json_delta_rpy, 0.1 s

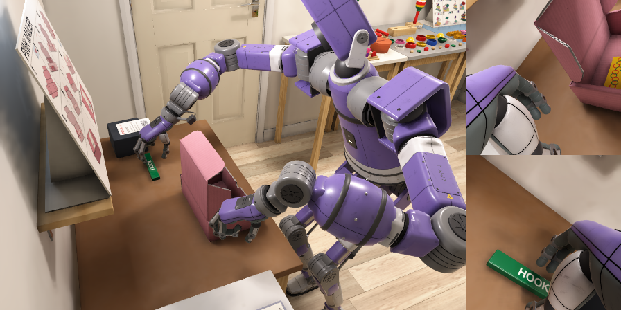R 595 -263 839, 7 0 -100, 100 -1 7, 48, tips 15 15 124, 24 78 125, 6 78 125, -10 40 66. L 518 198 912, 3 -3 -100, -79 61 -4, 42, tips 15 -18 124, 23 -75 125, 6 -75 125, -10 -41 66. Base. Camera 765 691 1538, -35 -73 -59, -91 41 2

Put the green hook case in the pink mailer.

{"right": {"position": {"x": 2.8, "y": -0.6, "z": -8.4}}}
